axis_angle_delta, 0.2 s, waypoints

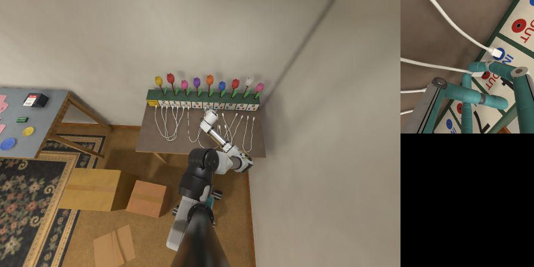R 118 -753 890, 16 -62 -77, 19 -74 64, 35, tips 0 54 154, 9 3 198, -8 4 198. Base. Head -72 66. Camera -11 -67 1991, 12 -38 -92, -95 -31 0

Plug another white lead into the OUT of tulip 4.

position: 0.0 -0.2 0.0; gripper: 2.1; thumb: 0.0 -0.1 0.0; index: -1.1 -0.2 -0.4; middle: 1.1 -0.2 -0.4
base: 0.0 0.0 0.0
